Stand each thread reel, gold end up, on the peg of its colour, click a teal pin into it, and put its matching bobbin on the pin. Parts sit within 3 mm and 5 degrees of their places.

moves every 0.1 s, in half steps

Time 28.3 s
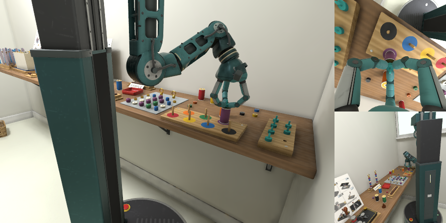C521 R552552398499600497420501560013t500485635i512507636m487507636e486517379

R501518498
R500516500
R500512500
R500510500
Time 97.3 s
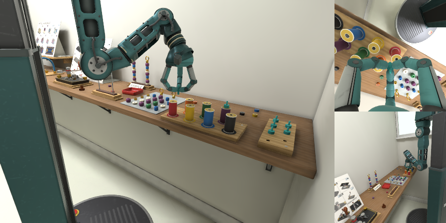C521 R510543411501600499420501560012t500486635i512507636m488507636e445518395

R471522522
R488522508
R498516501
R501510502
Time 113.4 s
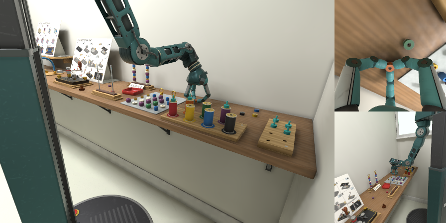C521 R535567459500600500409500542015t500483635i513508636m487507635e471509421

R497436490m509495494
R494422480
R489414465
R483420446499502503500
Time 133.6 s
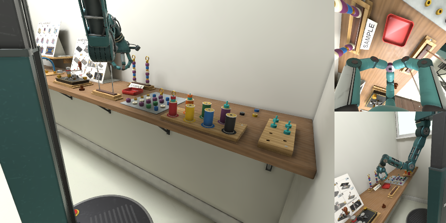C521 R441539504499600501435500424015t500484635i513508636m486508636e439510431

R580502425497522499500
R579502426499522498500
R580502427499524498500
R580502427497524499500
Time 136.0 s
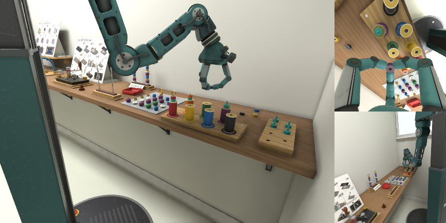C521 R541540410499600501401499516015t500484635i513508636m486508636e468514400

R565506442499518498500
R550512454499516498500
R531518473499512498500
R514522488
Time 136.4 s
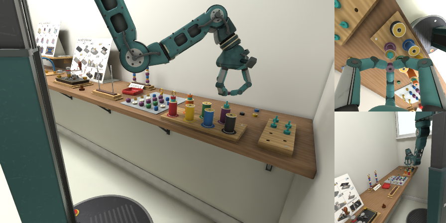C521 R552542400499600501404499528015t500484635i513508636m486508636e476512398

R503516496
R500510500t500504498i489495492
hold
R500502500
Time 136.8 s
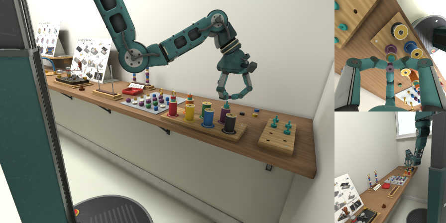C521 R553545399500600501404500528015t500484635i513508636m486508636e475512398

R500502500
hold
hold
hold
R497500499
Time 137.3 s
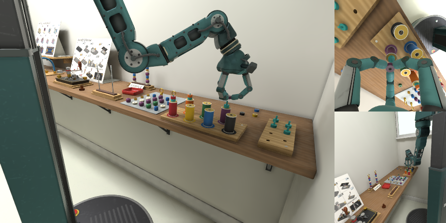C521 R553545399500600501404500528015t500484636i513508636m486508636e475512398

R495500496
R495502494
R498506496
R499508498
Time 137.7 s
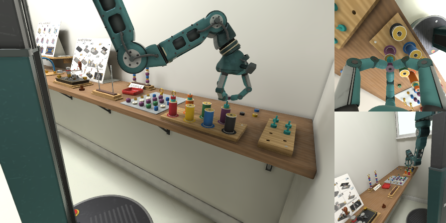C521 R552545398500600501404500528015t500484636i513508636m486508636e474512398

R500510500
R500510500
R500510500
R500510500
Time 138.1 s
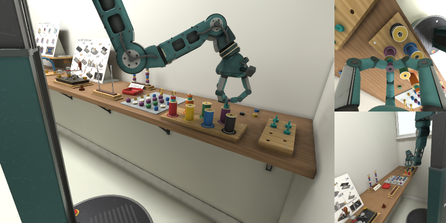C521 R552547398500600501404500528015t500484636i513508636m486508636e473513397

R500510500
R500510500
R500510500
R500508500
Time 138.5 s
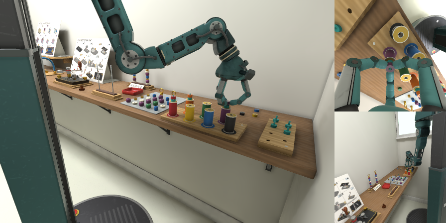C521 R552550398500600501404500528015t500484636i513508636m486508636e473513397

hold
hold
Rt500503498i492496494m508496494
R500500500t500501499i497499498m503498498
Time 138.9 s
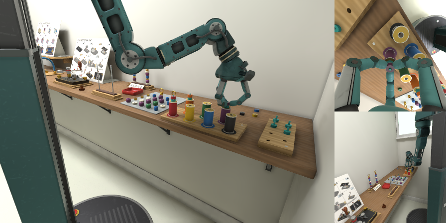C521 R552550398500600501404500528015t500483636i513508636m486508636e473513397

Rt500499500i501500500m499500500
R500498500t500499500
Rt500498500i502501500m498501500
R500496500t500498500i502501500m498501500
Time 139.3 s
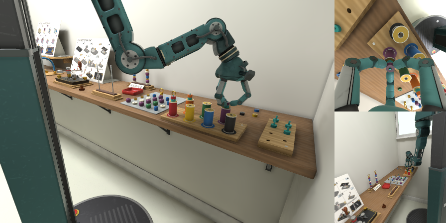C521 R552550398500600501404500528019t500481636i515509636m485509636e473513397

R500484500t500496500i504502500m496502500
R499468503t500497500i504502500
R493454508500502500500
R482446518
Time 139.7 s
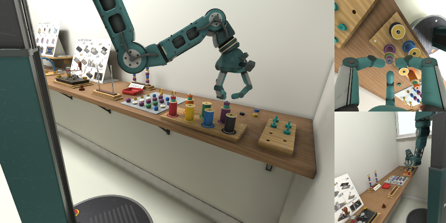C521 R551542399500600501404500529027t500478636i519511636m481511636e474512398

R464448539
R446456557
R436470567498500501500
R431482572
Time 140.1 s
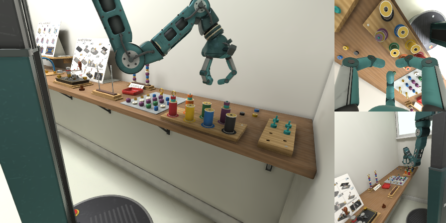C521 R540534412501600500404501529027t500478636i519511636m481511636e471513401

R429492575499502503500
R429498575
R429500575
R428500573
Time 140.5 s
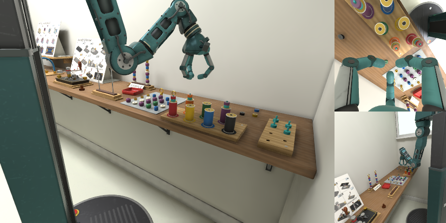C521 R524533427500600499405501530027t500478636i519511636m481511636e463515405

R431502572
R436502567
R444504558501502502500
R457508547
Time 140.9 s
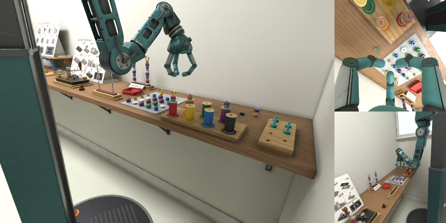C521 R511534441501600500405501531027t500478636i519511636m481511636e458516408

R471514531
R483516515
R494512505500500500500
hold
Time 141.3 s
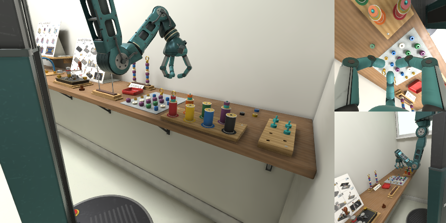C521 R508536444500600499405500531027t500478636i519511636m481511636e456516408

R500500500
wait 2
B500500495
R500500500 B500500485
B500500473
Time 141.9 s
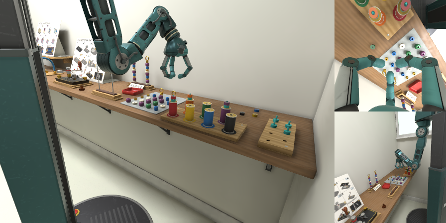C521 R508536443500600499405500532027t500478636i519511636m481511636e456516408

B500500462
R502500499 B500500452
B500500444
R501500497 B500500437
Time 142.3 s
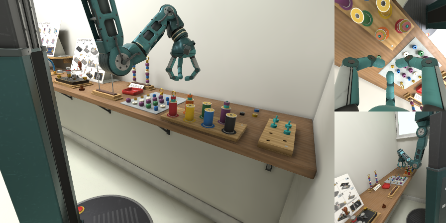C521 R516536431500600499411500545027t500478636i519511636m481511636e459516404

B500500430
B500500425
B500500422
B500500419
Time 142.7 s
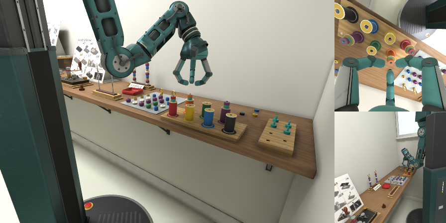C521 R524536411500600499422500563027t500478636i519511636m481511636e462516396

B500500419
B500500420
B500500423
B500500427
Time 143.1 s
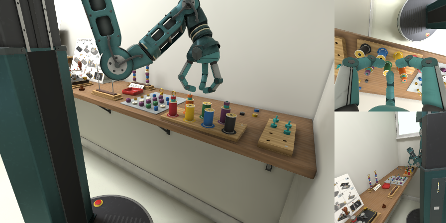C521 R527536387500600500439500580027t500478636i519511636m481511636e463516387

B500500434
B500500441
B500500449
B500500458
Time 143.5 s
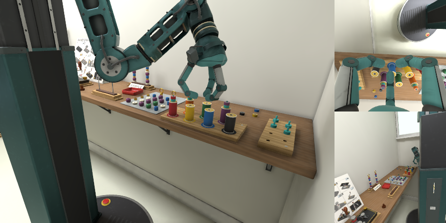C521 R526536369500600500455500589027t500478636i519511636m481511636e463516381

B500500469
R501500502 B500500480
B500500491
B506500494
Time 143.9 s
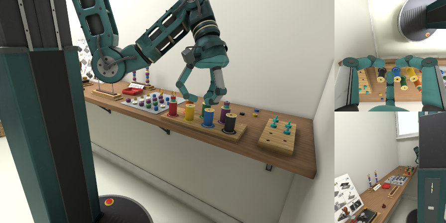C521 R524536363500600500461500592027t500478636i519511636m481511636e463516379

B519500489
B534499479
B547499471
B556498467
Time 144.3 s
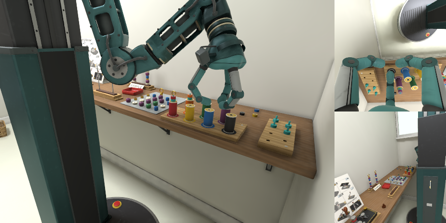C521 R531536355500600499465501594027t500478636i519511636m481511636e474516372

B559498465
B556498466
B547499472
B536499479
